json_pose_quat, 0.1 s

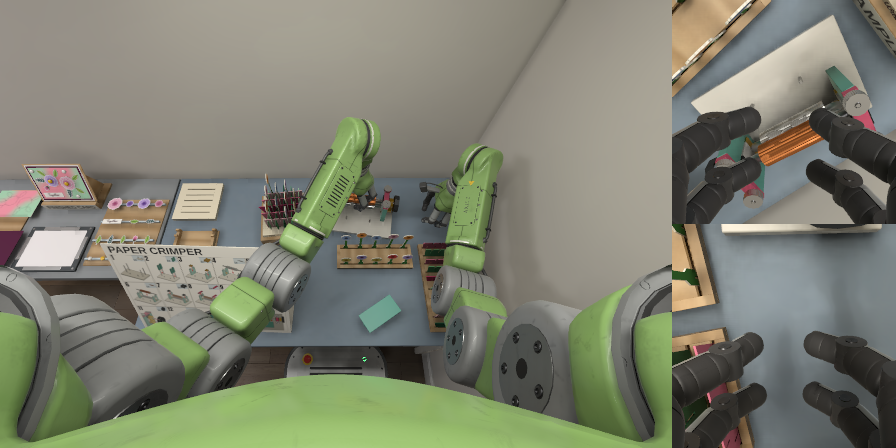R 526 -295 102, 3 15 -99, 99 -16 0, 24, tips 18 -20 147, 18 20 146, -18 20 146, -18 -20 146. L 535 -53 189, 11 -4 -99, 66 75 5, 29, tips 19 23 147, 18 -22 147, -18 -23 147, -18 23 146. Base. Head 0 62. Camera 99 -2 850, 47 0 -88, 0 -100 0
{"right": {"position": [0.526, -0.295, 0.102], "rotation": [0.048, -0.758, -0.648, -0.059], "gripper": 0.024, "thumb": [0.018, -0.020, 0.147], "index": [0.018, 0.020, 0.146], "middle": [-0.018, 0.020, 0.146], "ring": [-0.018, -0.020, 0.146]}, "left": {"position": [0.535, -0.053, 0.189], "rotation": [0.058, 0.351, 0.934, 0.002], "gripper": 0.029, "thumb": [0.019, 0.023, 0.147], "index": [0.018, -0.022, 0.147], "middle": [-0.018, -0.023, 0.147], "ring": [-0.018, 0.023, 0.146]}, "base": [0.000, 0.000, 0.000], "head": [0.000, 1.081]}

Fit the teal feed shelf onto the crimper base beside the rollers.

{"right": {"position": [0.526, -0.295, 0.103], "thumb": [0.019, -0.020, 0.147], "middle": [-0.018, 0.020, 0.147], "ring": [-0.018, -0.020, 0.147]}, "left": {"position": [0.479, -0.084, 0.200], "rotation": [0.075, 0.519, 0.852, 0.011], "index": [0.018, -0.023, 0.146], "middle": [-0.018, -0.023, 0.146]}}
